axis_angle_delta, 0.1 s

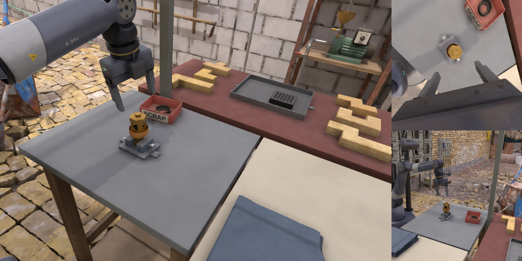R 511 258 197, 17 11 -98, 92 34 20, 86. Base. Camera 390 -309 500, 39 72 -57, 91 -42 8

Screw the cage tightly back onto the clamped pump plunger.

position: -0.7 -2.8 2.0; rotation: 0.55 -0.84 0.00 9.7; gripper: 9.1
base: 0.0 0.0 0.0
